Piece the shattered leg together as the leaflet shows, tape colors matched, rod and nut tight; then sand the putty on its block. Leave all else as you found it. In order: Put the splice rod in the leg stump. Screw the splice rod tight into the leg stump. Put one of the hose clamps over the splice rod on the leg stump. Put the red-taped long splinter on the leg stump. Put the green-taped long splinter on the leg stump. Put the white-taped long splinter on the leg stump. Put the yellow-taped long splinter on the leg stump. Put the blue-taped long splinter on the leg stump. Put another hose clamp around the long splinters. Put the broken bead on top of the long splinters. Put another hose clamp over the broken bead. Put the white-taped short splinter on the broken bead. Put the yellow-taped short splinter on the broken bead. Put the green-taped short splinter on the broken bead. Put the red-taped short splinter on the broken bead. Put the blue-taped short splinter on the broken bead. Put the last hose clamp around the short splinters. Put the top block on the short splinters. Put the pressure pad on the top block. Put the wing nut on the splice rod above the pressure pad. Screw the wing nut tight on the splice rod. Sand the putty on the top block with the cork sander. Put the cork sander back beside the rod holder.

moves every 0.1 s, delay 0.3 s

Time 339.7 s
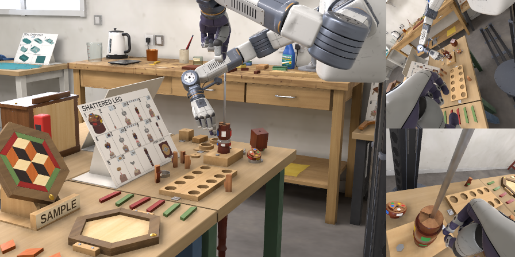C513 R519620751526596505518500402000t512535623i520552626m506543569r490541561l479540555e569538781 L518536591500600500484500401023t516479607i517427608m506456574r490460566l479461559e573518526

R495498536499531496500l500500502e516497512
R504505534499531496500t501500500i499501499l500500501
R515513531498531496500
R523519530498531497500t501501501
R527522529498530497500
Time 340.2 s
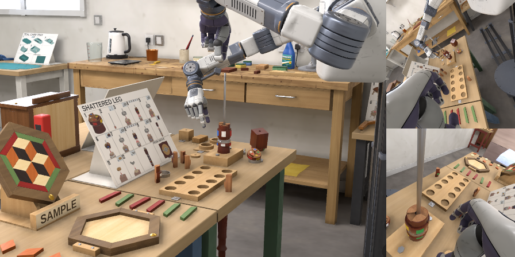C513 R512613764532594490469500405046t513505624i516588626m506543574r491540565l479539559e574535785 L518536591500600500484500401023t516479607i517427608m506456574r490460566l479461559e573517526

R527522529497530498500
R526521527497529498500t500501500i499499500
R524520525497527498500
R520518521497524499500e531505505
R516517516498520499500e526509502
